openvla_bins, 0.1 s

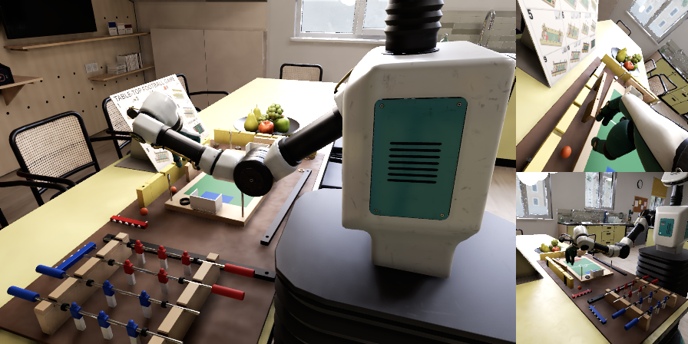R -233 -37 1037, 0 89 45, 33 -43 84, 28, tips 15 25 124, 24 69 125, 7 69 125, -10 40 66, -22 40 60. Base. Camera 1286, 0 -90 -45

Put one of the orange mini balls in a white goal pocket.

120 140 125 127 127 127 77 128 128 128 128 128 128 128 128 128 128 128 128 128 128 128 128 128 128
